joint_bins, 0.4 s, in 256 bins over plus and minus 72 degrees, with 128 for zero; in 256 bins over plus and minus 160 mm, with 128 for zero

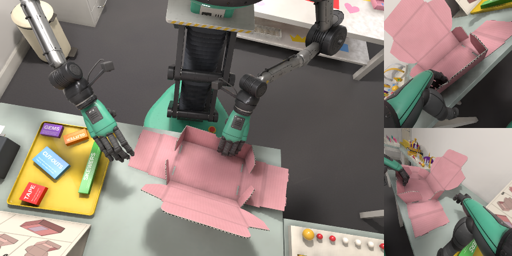R joints 20 78 -50 111 105 -20 -24, 405 -233 851, -2 36 -93, 85 49 17, 96, tips 16 -36 106, 21 129 107, 4 130 109, -13 131 104, -31 125 83. L joints 4 38 -45 120 2 -63 43, 363 95 782, 1 1 -100, -97 26 -1, 62, tips 15 -8 125, 21 -86 126, 4 -86 125, -13 -86 122, -28 -88 109. Torso joints 313. Base. Camera 680 -75 1524, -43 7 -90, -6 99 10

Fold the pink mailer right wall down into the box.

126 140 122 143 83 137 152 255 128 128 128 128 128 128 128 128 128 128 128 128 128 128 128 123 128 128 132 122 126 133 165 128 128 128 128 128 128 128 128 128 128 128 128 128 128 128 128 128 128 128
